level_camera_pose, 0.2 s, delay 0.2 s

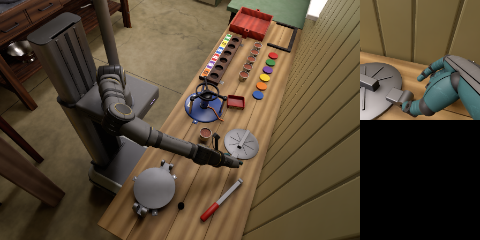R 281 852 413, 34 76 54, 84 1 -54, 28, tips 13 11 105, 13 67 105, 6 36 62. Base. Camera 908, 5 82 58, 100 -6 0
R570713353534576554584501446028t500500500i500500500m500500500 B500500500

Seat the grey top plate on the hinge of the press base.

R572721357534577554584500446028m500500501
